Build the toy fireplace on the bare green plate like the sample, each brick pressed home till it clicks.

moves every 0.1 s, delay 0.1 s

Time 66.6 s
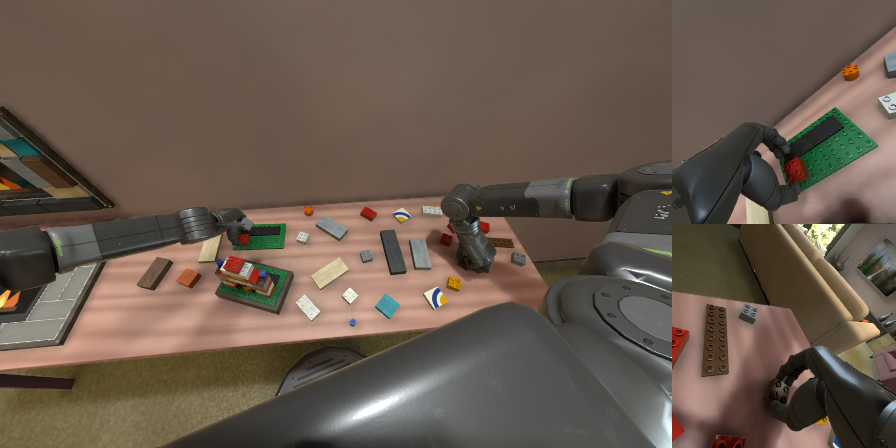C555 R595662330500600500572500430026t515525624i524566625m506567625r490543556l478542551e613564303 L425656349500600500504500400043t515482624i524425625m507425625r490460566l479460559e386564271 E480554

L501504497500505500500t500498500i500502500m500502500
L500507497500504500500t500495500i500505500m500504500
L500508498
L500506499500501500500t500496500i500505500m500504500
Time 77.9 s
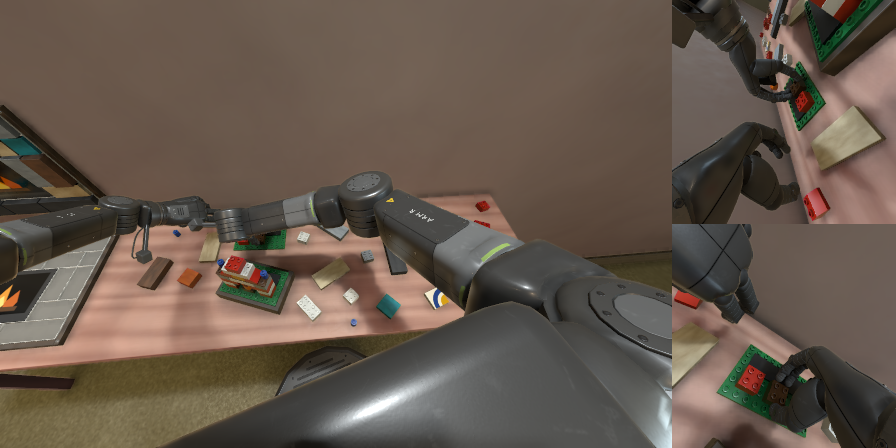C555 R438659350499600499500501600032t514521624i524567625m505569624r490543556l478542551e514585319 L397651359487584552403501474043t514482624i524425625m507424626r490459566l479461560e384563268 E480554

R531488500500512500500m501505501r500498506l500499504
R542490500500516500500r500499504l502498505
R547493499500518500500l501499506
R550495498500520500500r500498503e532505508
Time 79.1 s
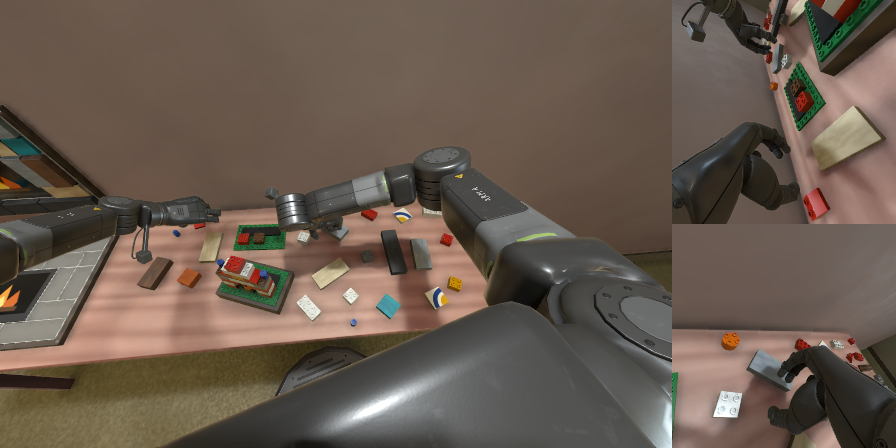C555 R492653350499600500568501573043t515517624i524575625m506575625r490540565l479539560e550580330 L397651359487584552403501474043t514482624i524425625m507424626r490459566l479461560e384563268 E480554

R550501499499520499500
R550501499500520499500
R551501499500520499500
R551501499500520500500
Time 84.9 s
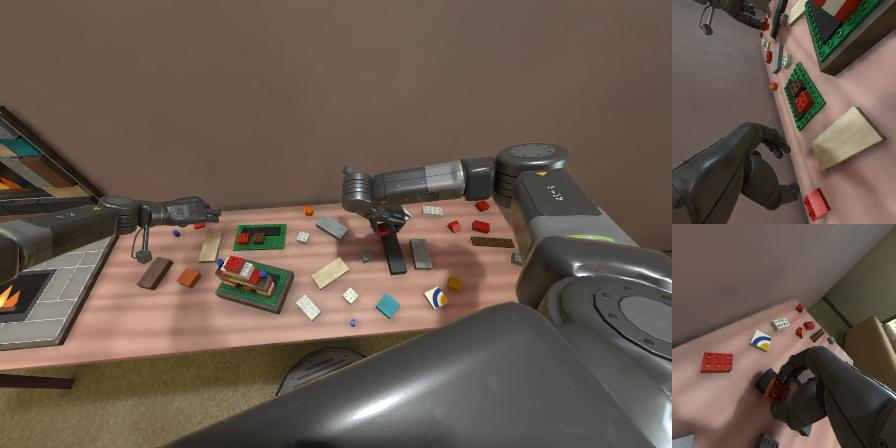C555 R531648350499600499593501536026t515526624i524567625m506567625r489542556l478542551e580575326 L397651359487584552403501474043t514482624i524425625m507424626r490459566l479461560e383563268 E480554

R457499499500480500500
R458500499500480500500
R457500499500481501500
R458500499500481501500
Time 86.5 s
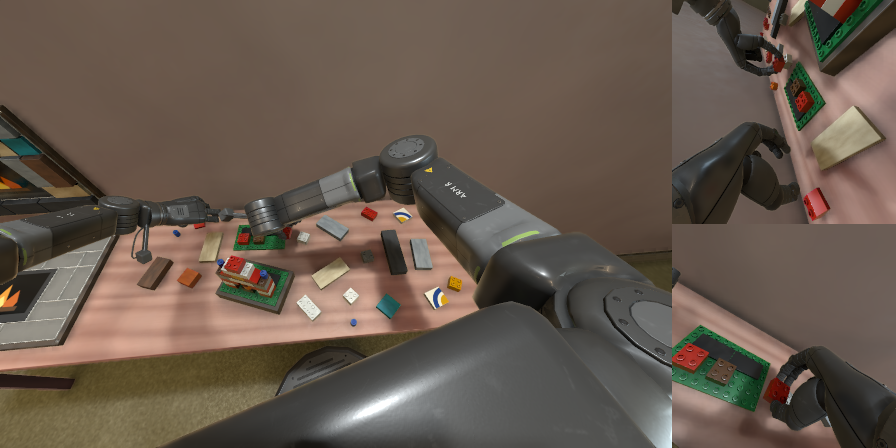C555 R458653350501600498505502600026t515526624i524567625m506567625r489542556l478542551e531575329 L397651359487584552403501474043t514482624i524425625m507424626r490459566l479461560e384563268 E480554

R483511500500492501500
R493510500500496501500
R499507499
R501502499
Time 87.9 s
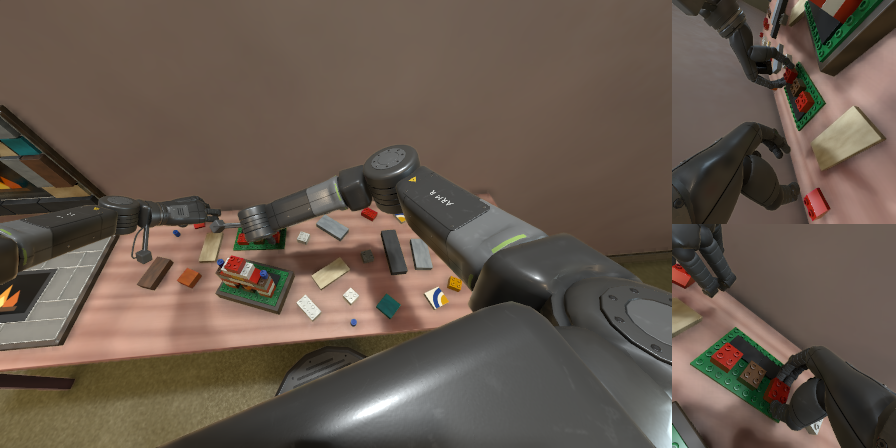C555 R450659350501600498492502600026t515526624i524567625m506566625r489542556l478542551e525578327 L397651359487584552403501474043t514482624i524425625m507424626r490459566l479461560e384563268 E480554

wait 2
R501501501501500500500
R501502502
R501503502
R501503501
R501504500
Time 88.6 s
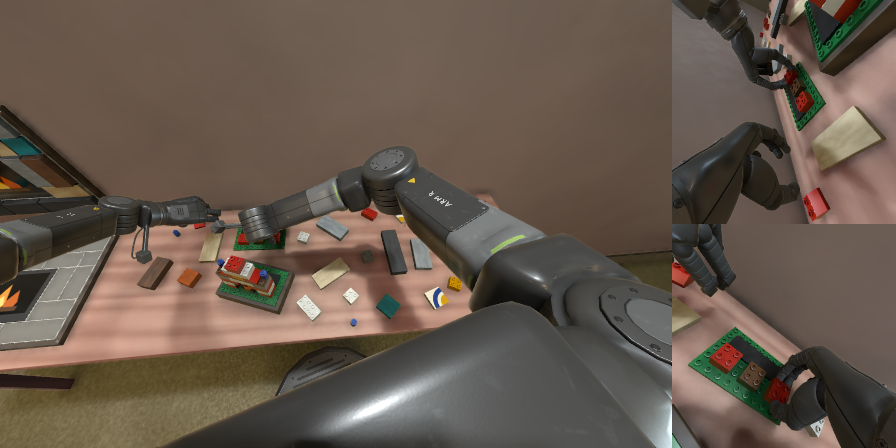C555 R450660351501600498492502600026t515526624i524567625m506567625r489542556l478542551e525579327 L397651359487584552403501474043t514482624i524425625m507424626r490459566l479461560e384563268 E480554

R501504499
R501507499
R501510499
R502510499500500500500
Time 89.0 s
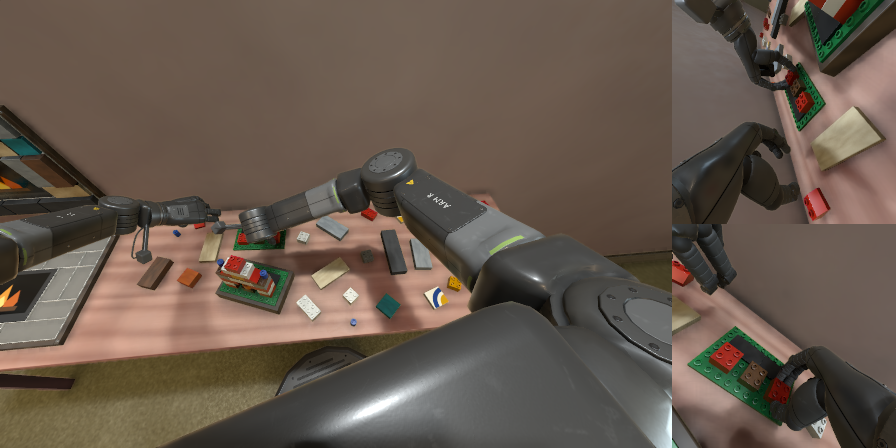C555 R450661351501600499492501600026t515525624i523567625m506566625r489542556l478542551e524580326 L397651359487584552403501474043t514482624i524425625m507424626r490459566l479461560e384563268 E480554

R502509499
Rt501521494i500492498m500491497r500501499
R502509498t502522494i499491498
hold
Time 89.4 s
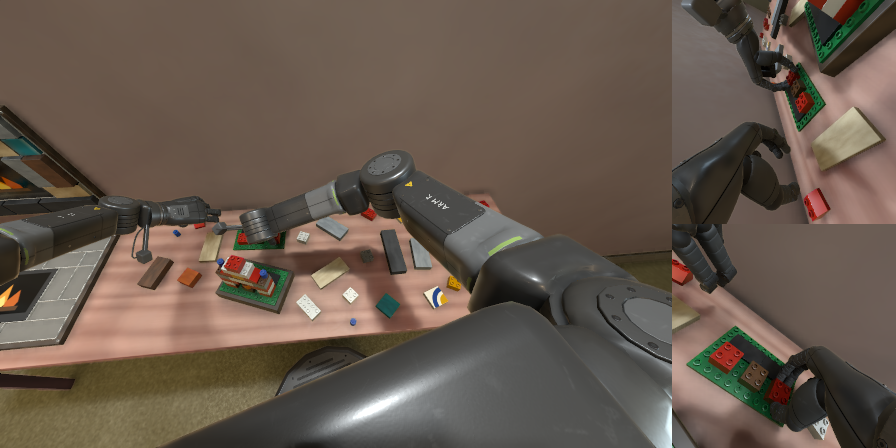C555 R449662352500600500492500600026t515524624i523565625m506565624r490543556l478542551e524580327 L397651359487584552403501474043t514482624i524425625m507424626r490459566l479461560e384564269 E480554

R502509498499500500500
hold
R502508498t502517496i499494499m499494498
R502504498t501506499i500498499m500498499
R502499498t500499500i500501500m500501500
Ri500501500
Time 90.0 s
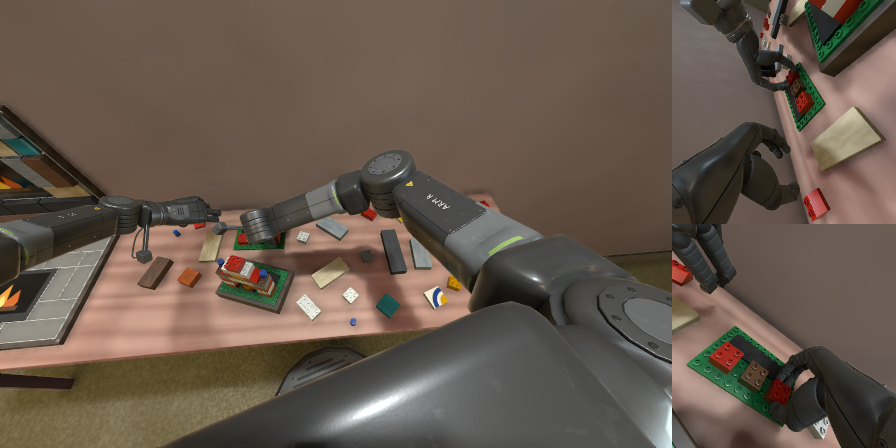C555 R450662352500600499492501600027t515523624i523566625m506566624r490543556l478542551e524580326 L397651359487584552403501474043t514482624i524425625m507424626r490459566l479461560e384564269 E480554

R502497499t500498500i500501500m500501500
R504490498500501500500t500498500i500502500m500502500
R507482499500503500500t500495500i500506500m500507500r500499501l500499501
R516481500501508500500i500507500m500508500r500499502l500500503
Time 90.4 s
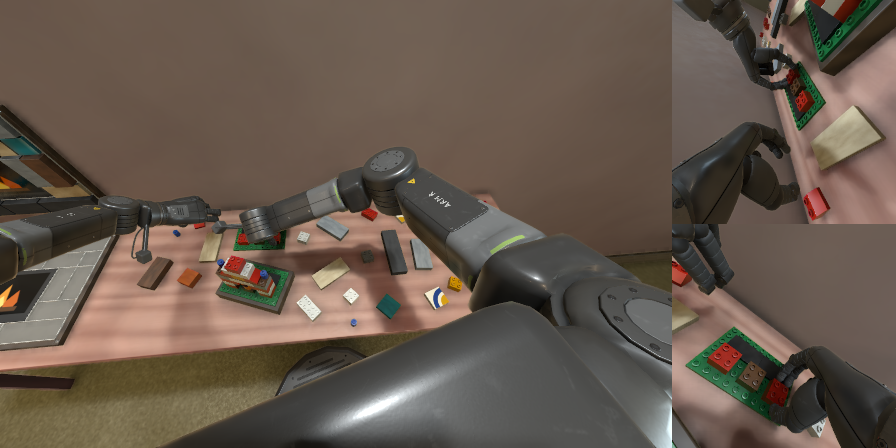C555 R451659351501600499493501600033t515521624i523568625m506568625r490543556l478542551e525579326 L397651359487584552403501474043t514482624i524425625m507424626r490459566l479461560e384563268 E480554

R525485501501513500500t500498500i500506501r500498506l500499504
R534492501500517500500m500503501r500499504l501497504
R537496500500519500500r500499506l501498504
R535500500501518500500r500499505l501499504
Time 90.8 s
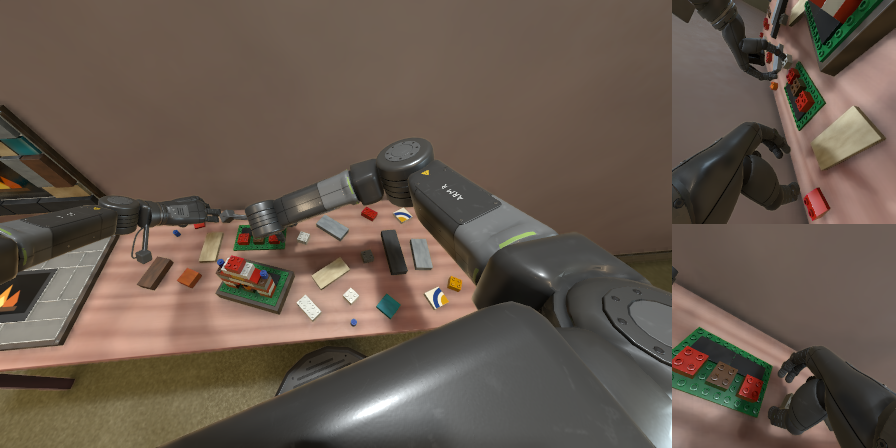C555 R462654351500600500513500599043t515517624i523576626m506576625r490541561l478539556e531576329 L397651359487584552403501474043t514482624i524425625m507424626r490459566l479461560e384563268 E480554

R529502500501515500500r500499503l501500502
R520504500500510500500r500500502l501500502
R511503500500505500500
R505502500500502500500
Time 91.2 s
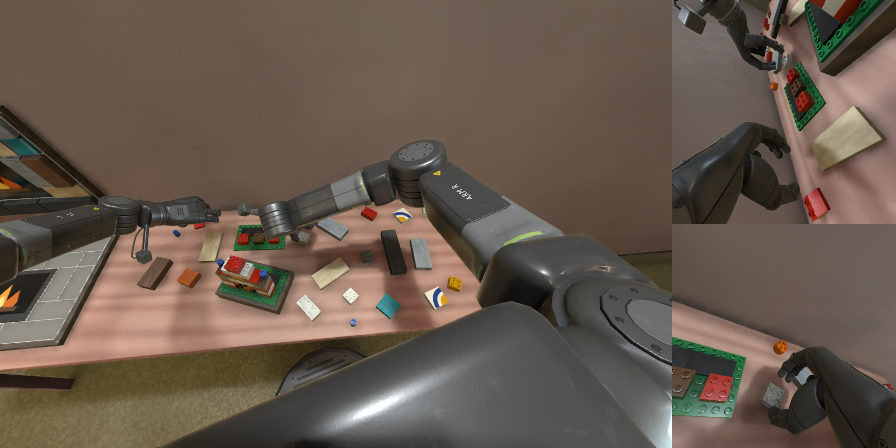C555 R472656351500600500532500595043t515518624i523576626m506576626r490540566l479539559e537578330 L397651359487584552403501474043t514482624i524425625m507424626r490459566l479461560e384563268 E480554

R502500499
hold
hold
R501502500
R501505500
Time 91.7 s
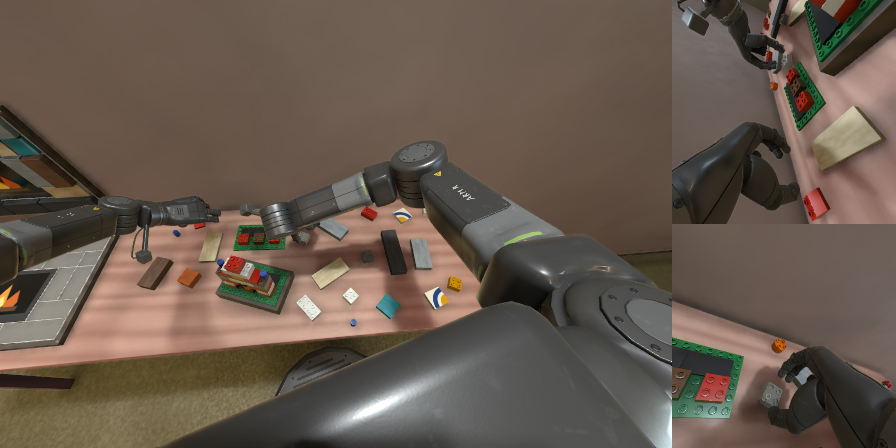C555 R472656351500600500533500594043t515518624i523576626m506576626r490540566l479539560e538578330 L397651359487584552403501474043t514482624i524425625m507424626r490459566l479461560e384563268 E480554

R501509499499500499500
R501511499t500503500i500497500m500497500
R501511499500500500500t500505500i500494500m500494500
R501509500
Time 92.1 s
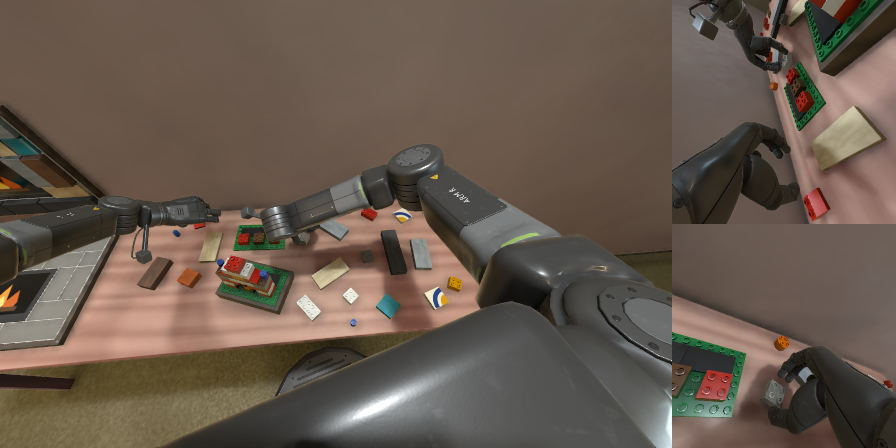C555 R472660351501600499533500594042t515518624i523575626m506575626r490540566l479539560e536580329 L397651359487584552403501474043t514482624i524425625m507424626r490459566l479461560e384563268 E480554

R501505500t500504500i500494500m500494500
R501502499t500504500i500494500m500494500
Rt500504500i500494500m500494500
R502500499t500501500i500499500m500499500
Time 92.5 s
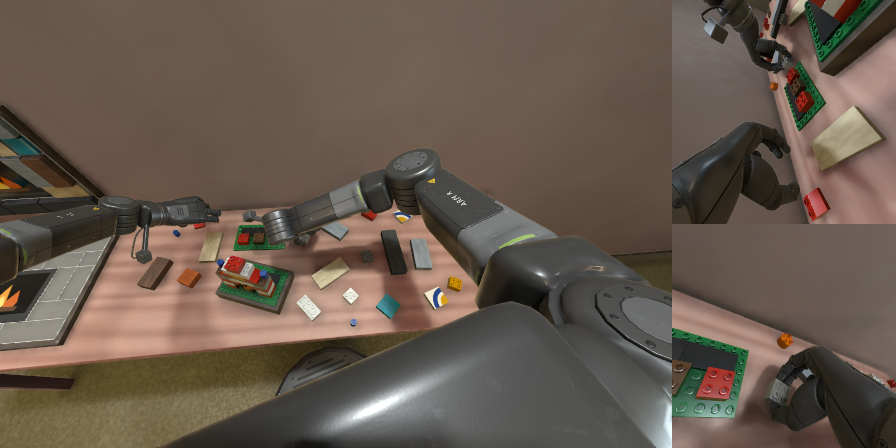C555 R472663352501600500533500594029t515523624i523567626m506568626r490540566l479539560e536581328 L397651359487584552403501474043t514482624i524425625m507424626r490459566l479461560e384563268 E480554

Rt501509498i500496498m500496498r500500499l500500499
Rt502518495i499493497m500493496r500500497l500500497
Rt502522494i499490497m499490496l501500497
Rr500500497
R500494499t502521494i499489497r500500497l501501497
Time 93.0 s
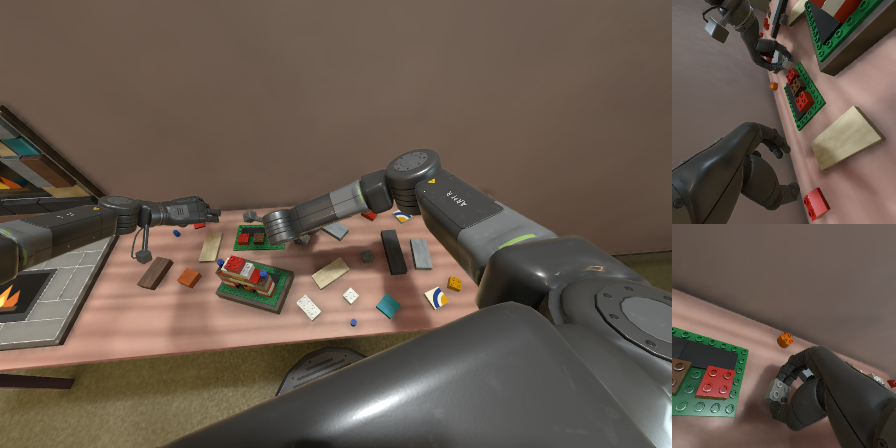C555 R473663352501600500533500594026t515525624i524566625m507566625r490540564l479539557e536581329 L397651359487584552403501474043t514482624i524425625m507424626r490459566l479461560e384563268 E480554

R499486499500499500500
R494478500500497500500i498489497r500500497l500500498
R488475500500494501500m500490496r500501497l500500498
R480476499500491501500
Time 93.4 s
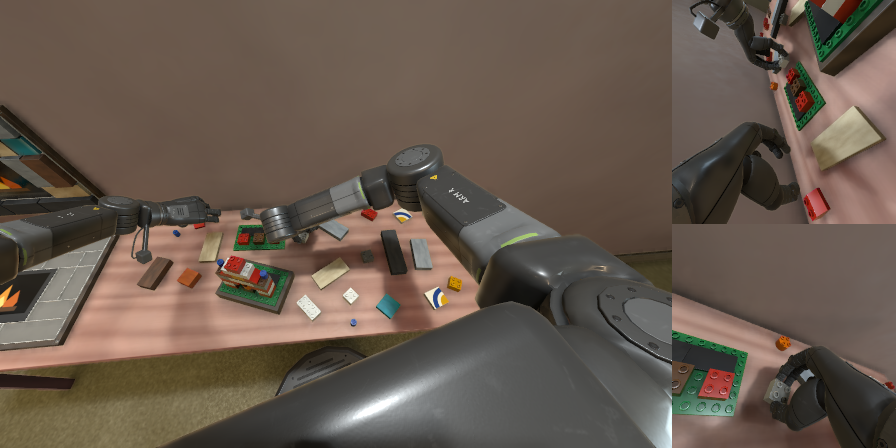C555 R471658351501600500531500595026t515525624i524566625m506566625r490540560l479540554e536579329 L397651359487584552403501474043t514482624i524425625m507424626r490459566l479461560e384563268 E480554

R474481498500488501500r500501497l500501498
R470486498501486500500e485495498
R470491499501486500500
R472497498500487501500r500501499l500501499
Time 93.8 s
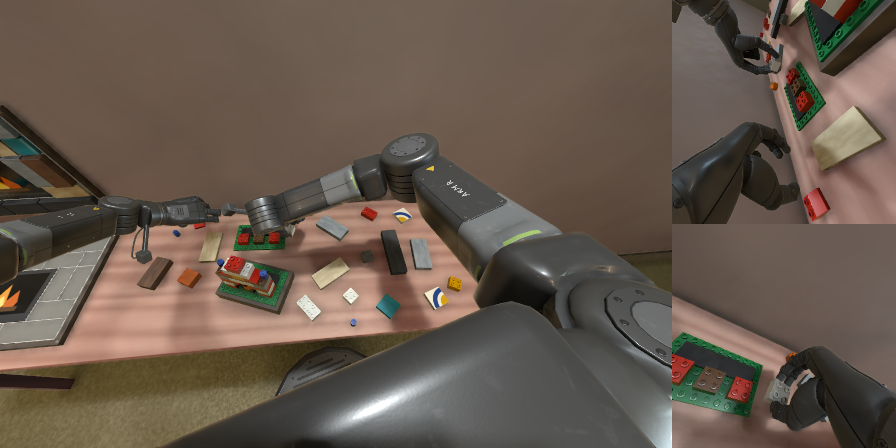C555 R461650351500600500515500599026t515525624i523566625m506566625r490541557l478540552e532575330 L397651359487584552403501474043t514482624i524425625m507424626r490459566l479461560e384563268 E480554

R478503499500489501500
R485508499500492501500
R492510499501496501500
R498508499501498501500
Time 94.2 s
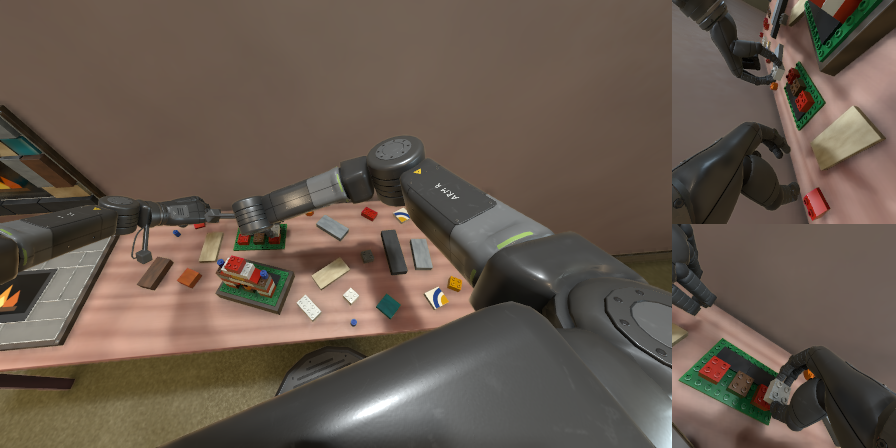C555 R451651351500600500499500600026t515525624i523566625m506566625r490542556l478541551e526575328 L397651359487584552403501474043t514482624i524425625m507424626r490459566l479461560e384563268 E480554

R500504499
hold
hold
hold
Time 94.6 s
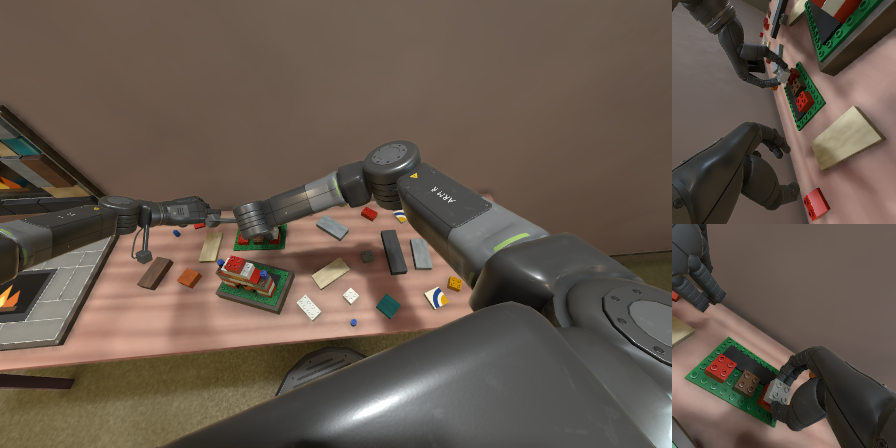C555 R450654351499600501497499600026t515525624i523566625m506566625r490542556l478541551e525577327 L397651359487584552403501474043t514482624i524425625m507424626r490459566l479461560e384563268 E480554

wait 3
R502500499500499500500
R502502499
R502503499500499500500
R501503499
R501503499
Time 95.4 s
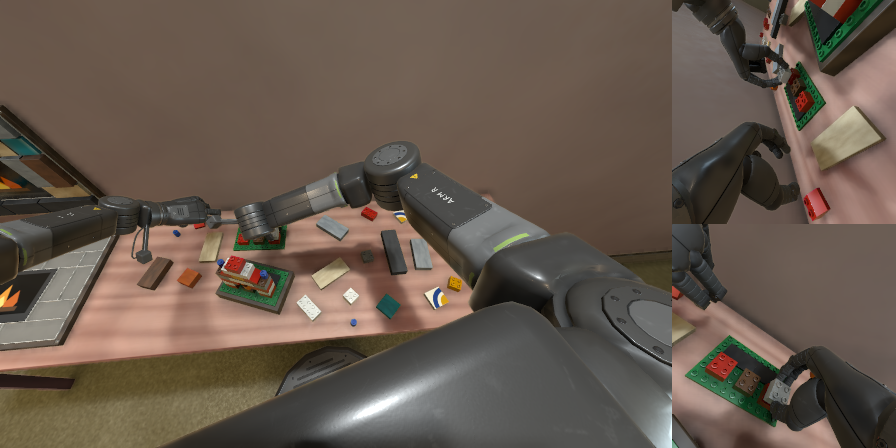C555 R450655351499600501496499600026t515525624i523566625m506566625r490542556l478541551e525577327 L397651359487584552403501474043t514482624i524425625m507424626r490459566l479461560e384563268 E480554

R501504499
R501506499
R501509499
R502510499
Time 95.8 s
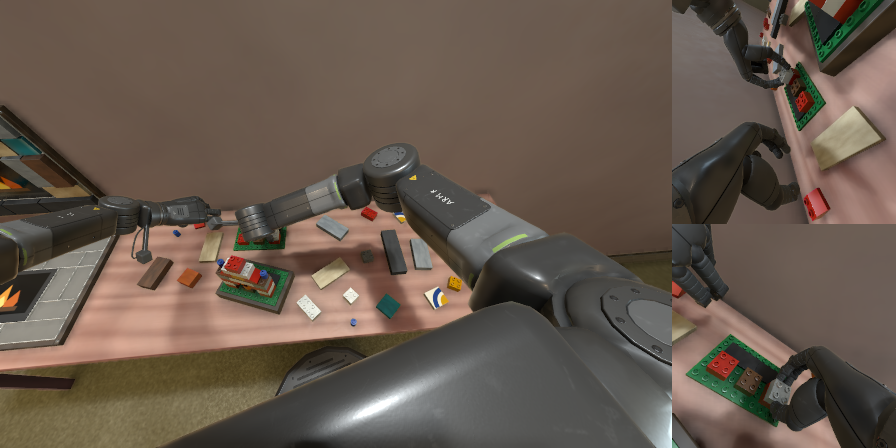C555 R449656351499600501496499600026t515525624i523566625m506566625r490542556l478541551e525578327 L397651359487584552403501474043t514482624i524425625m507424626r490459566l479461560e384563268 E480554

R502509499
hold
hold
Rt502521494m500492498r499501499
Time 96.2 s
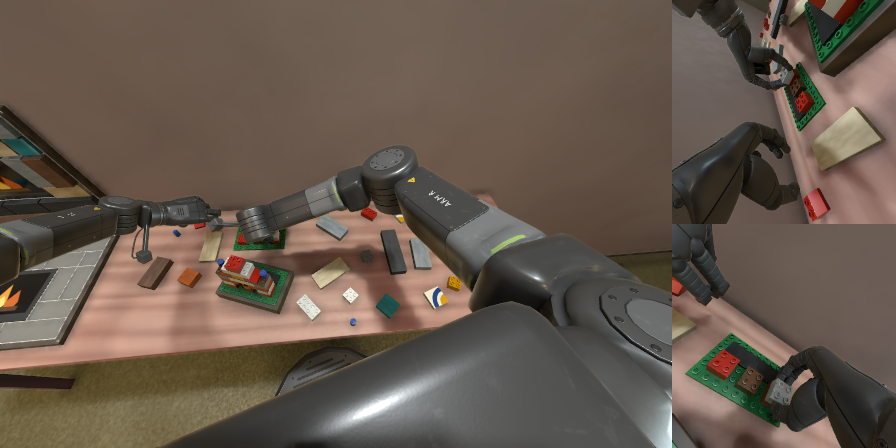C555 R449657351499600501496499600026t514524624i523565625m506565624r490542556l478541551e524579327 L397651359487584552403501474043t514482624i524425625m507424626r490459566l479461560e384564269 E480554

hold
Rt501516496i499493498m500494498
R502502499t500505499i500497499m500498499r501500500
R502498498t500499500i500501500m499500500
R502497499t500499500i500501500m500501500 L504497500
R502497499t500498500i500502500m500501500 L510494500
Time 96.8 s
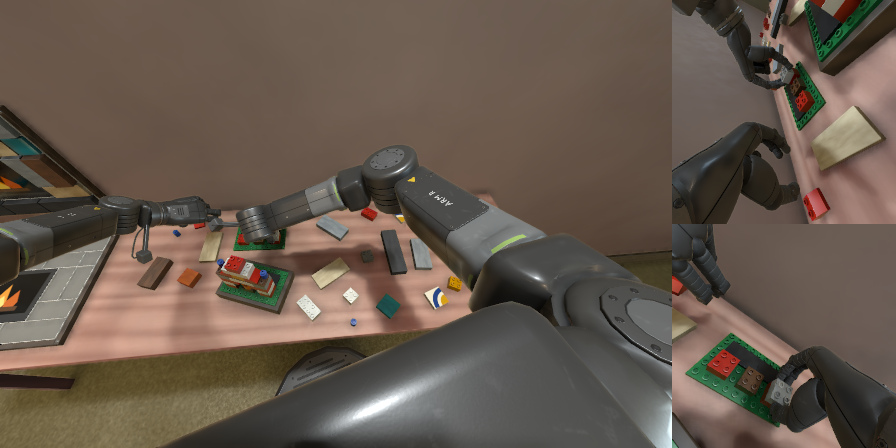C555 R450657351499600501496499600029t514522624i523567625m506567625r491543556l478542551e525578327 L397651359487584552403501474043t514482624i524425625m507424626r490459566l479461560e384564268 E480554

R502492499t500498500i500502500m500502500 L523492503
R504485499t500495500i500507500m500506500r499499502l500499501 L536491505
R511481498t501496500i500507500m500507500r500497503 L547492508
R520481497500501500500t501498500r500498506l501498505 L554492510
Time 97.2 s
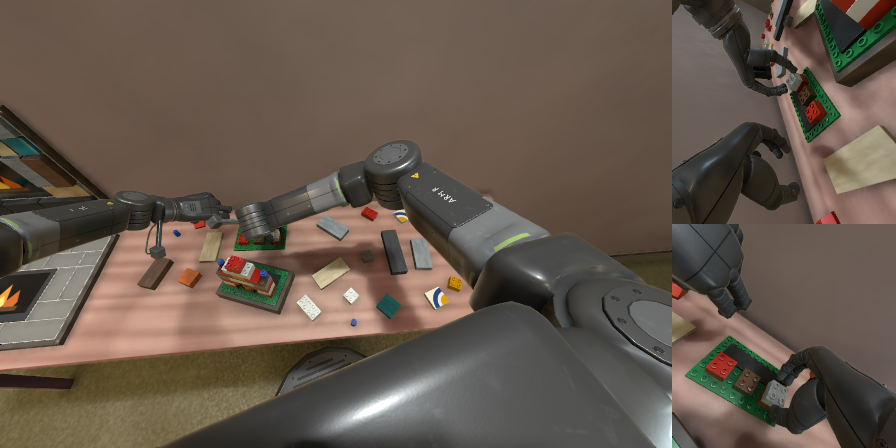C555 R451654351499600501496499600038t514519624i523572625m506571625r490542557l478541551e526577328 L408648361487584552403501474043t514482624i524425625m507424626r490459566l479461560e385560270 E480554

R534482495500502500500m500503500r500499504l501499504 L559493511
R546485494499503500500i500501500r500500503 L557495510
R554489493499504500500r500500502l500500503 L557498510
R557492493500504500500r500500502l500500503 L557501510
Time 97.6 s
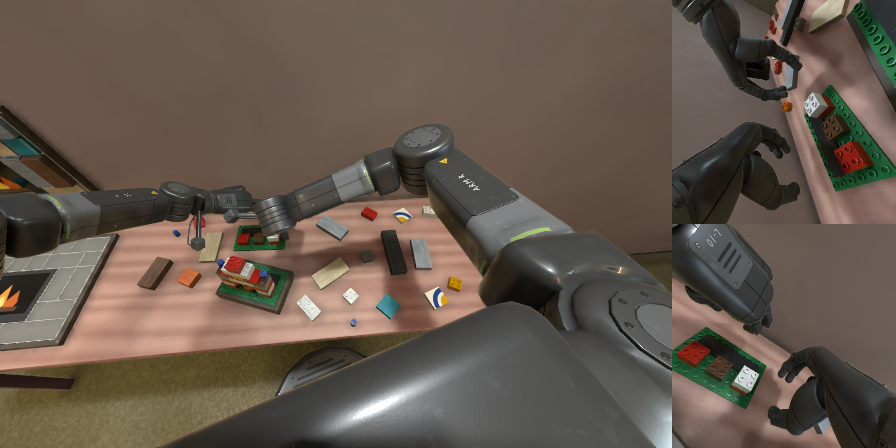C555 R466647348499600500499500600043t515518624i523575625m507575625r491540562l479540556e538571332 L431647365486584552403500474043t514482624i524425625m507424626r490459566l479461560e393557278 E480554

R558495494500503499500r500500502 L557505510
R557497495500503499500r500500502l500500502 L557508510
R557499496499504499500r500500502 L557509510
R557500497499504500500 L554510509
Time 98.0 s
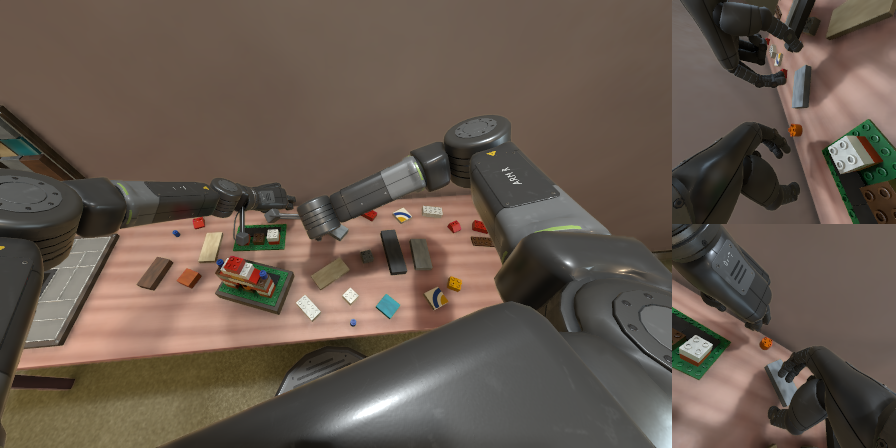C555 R489645346499600501504499600043t515518624i523575625m507576625r491540565l478539559e559568333 L455649370486584552403500474043t514482624i524425625m507424626r490459566l479461560e407558287 E480554

R557501498500504500500 L549511508501500500500
R556502498500504499500 L540510507
R556503499500503499500 L526508504
R555503501500503500500 L511505501
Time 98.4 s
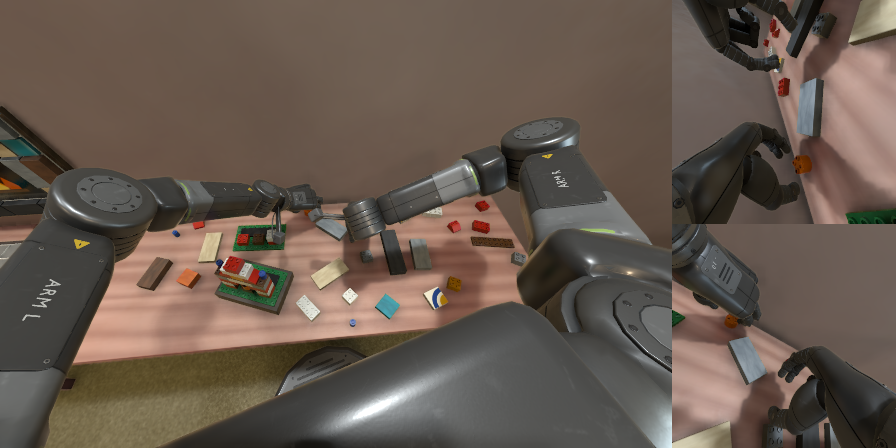C555 R513646346499600500510500600043t515518624i523575625m507576625r491540566l478539559e580566327 L474654374486584553403500474043t514482624i524425625m507424626r490459566l479461560e424563293 E480554

R555504501500504500500 L502503500
R555504502500504499500 L501502499
R556504503500504499500
R555504504500503500500
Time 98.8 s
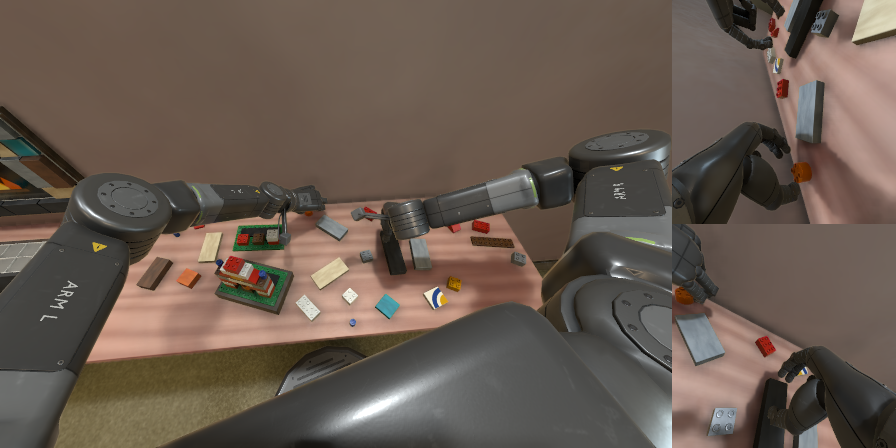C555 R537648347500600500515500599043t515518624i523575625m507576625r491540566l478539559e601563315 L476656375486584553403500474043t515482624i524425625m507424626r490459566l479461560e427565294 E480554

R557504506500504500500
R556504506500504500500
R556504507500504499500
R556504509500504499500
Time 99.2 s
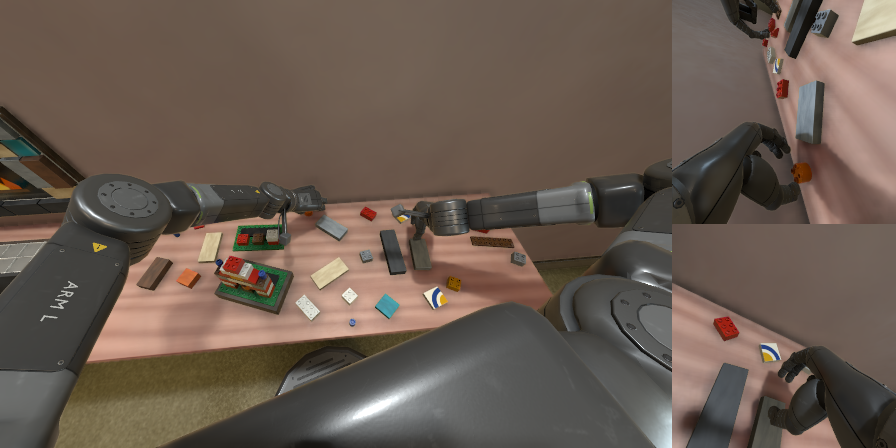C555 R561651350499600500520500598043t515518624i523575625m507576625r491540566l478539559e615560300 L476656375486584553403500474043t515482624i524425625m507424626r490459566l479461560e427566294 E480554

R555504510500503500500
R555504510500503500500
R555504511500504500500
R555503512501504499500
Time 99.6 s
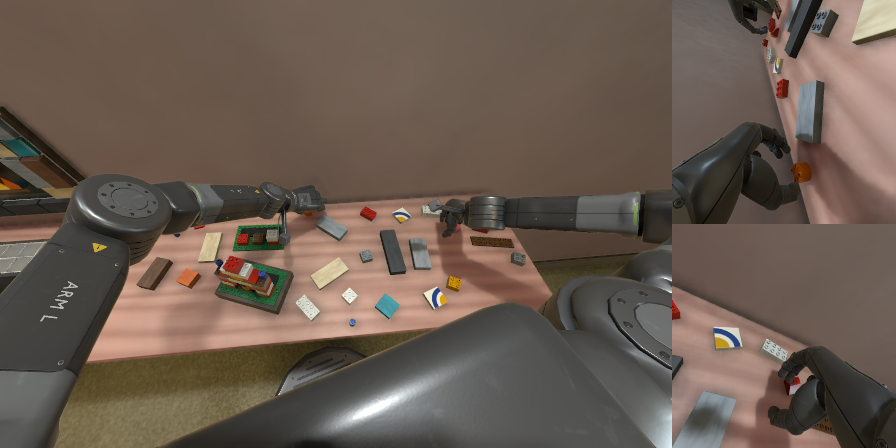C555 R585653355500600499525501597043t515518624i523575625m507576625r491540566l478539559e623557287 L476656375486584553403500474043t515482624i524425625m507424626r490459566l479461560e427566294 E480554

R554503513501504499500
R552503513500504500500
R546502512500503500500
R538501510500502500500
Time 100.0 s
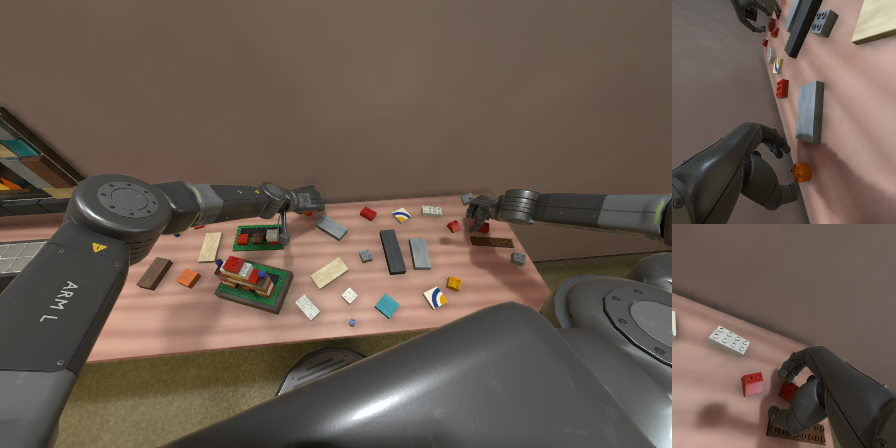C555 R607655361500600499531501595043t515518624i523575625m507576625r491540566l478539559e625556282 L476656375486584553403500474043t515482624i524425625m507424626r490459566l479461560e426566294 E480554

R524501506500502499500
R511501503
R502500501
hold
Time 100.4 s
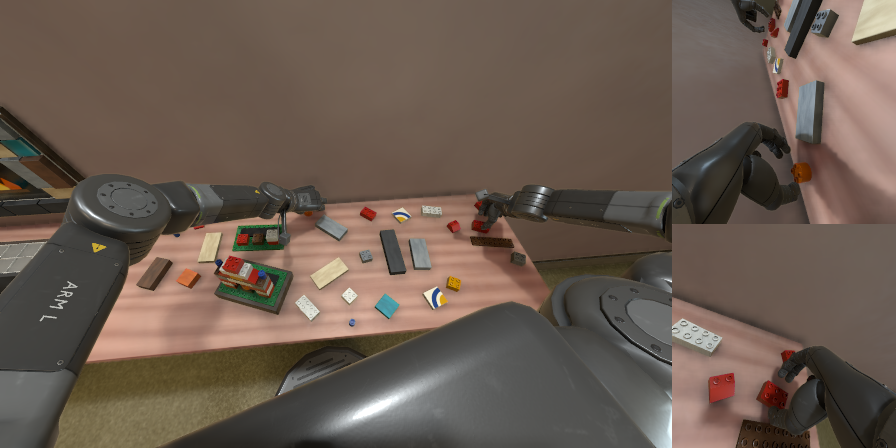C555 R616656363500600499533501595043t515518624i523575625m507576625r491540566l478539559e624556283 L475656375486584553403500474043t514482624i524425625m507424626r490459566l479461560e426566294 E480554

hold
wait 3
R498498498 L498499499
hold
hold
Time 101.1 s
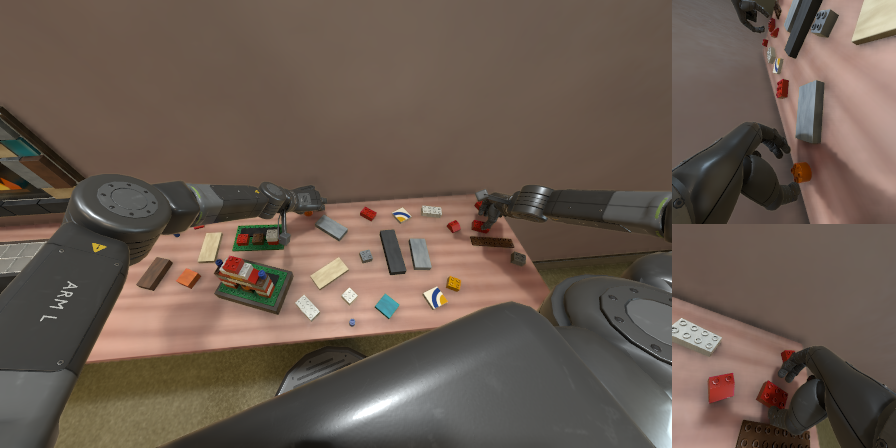C555 R616656363500600499533501595043t515518624i523575625m507576625r491540566l478539559e624556283 L475656375486584553403500474043t515482624i524425625m507424626r490459566l479461560e426566294 E480554

R499499499
hold
R499500499 L499500500
R499502499501500500500 L498503505
R499506499 L497507508500500501500
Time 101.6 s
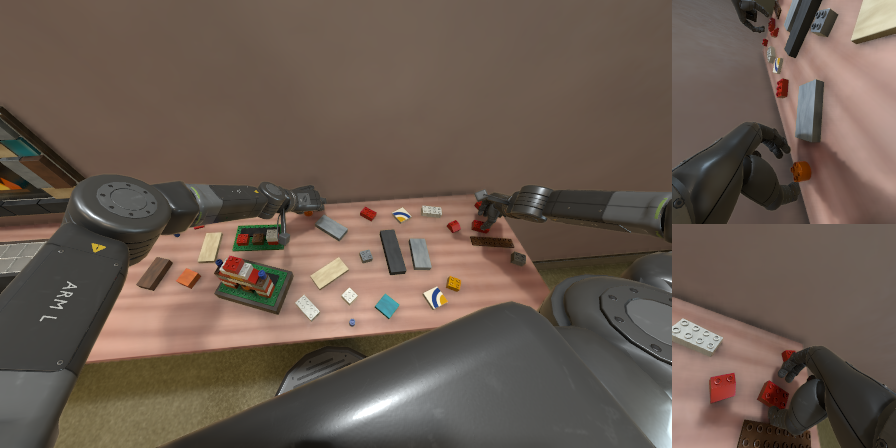C555 R616656363500600499533500595043t515518624i523575625m507576625r491540566l478539559e624556283 L475656375486584553403501474043t514482624i524425625m507424626r490459566l479461560e426566294 E480554

R499510499 L497510507
R499511499500499500500t500504500i500496500m500496500 L497512504t500495500i500505500m500505500e507519497
R499510499t500505500 L498511501m500506500e503518496
R500507498i500496500m500496500 L498508499t500495500i500506500m500506500
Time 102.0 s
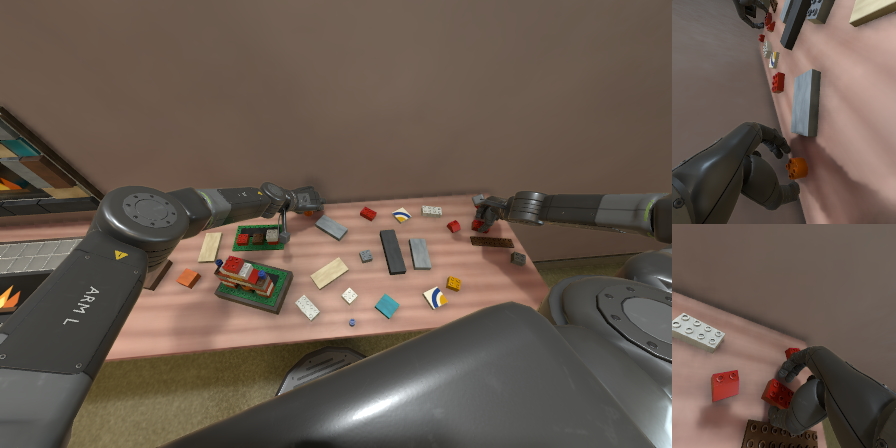C555 R616661363500600500532500595041t515518624i523574625m507575625r491540566l478539559e623557286 L474661378486584553403500474041t515481624i524426625m507426626r490459566l479461560e430572293 E480554

R499503498t500504500i500496500m500496500 L499504499t500496500
R500501499i500496500m500496500 Lm500503499
Rt500503500i500496500m500496500 Lt501500500m500501500
Rt500499500i500496500m500496500 Lt500498500i499502500m500502500
